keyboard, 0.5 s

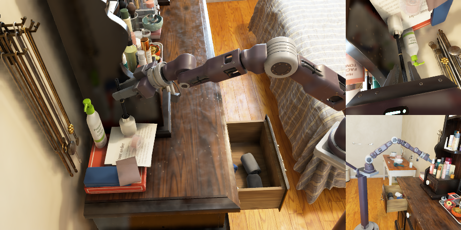R -213 680 749, -83 52 21, -25 0 -97, 30. Camera 1146, -5 73 68, 100 7 0

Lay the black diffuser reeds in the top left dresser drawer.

> a2 w1 x21
